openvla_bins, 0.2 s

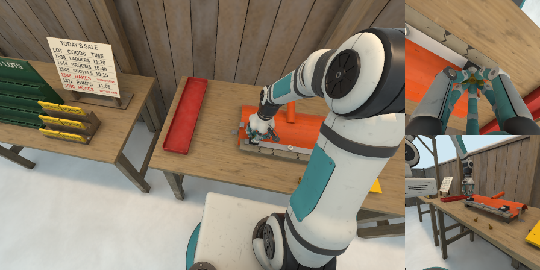R 241 2 836, 0 53 84, -84 -46 29, 9, tips 0 -19 147, 18 -5 145, 7 9 147, -5 7 146, -10 -3 147. Base. Camera 833, 0 -53 -85

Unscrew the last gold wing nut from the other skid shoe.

126 134 124 128 127 126 0 128 128 128 128 128 128 128 128 128 128 128 128 128 128 128 128 128 128
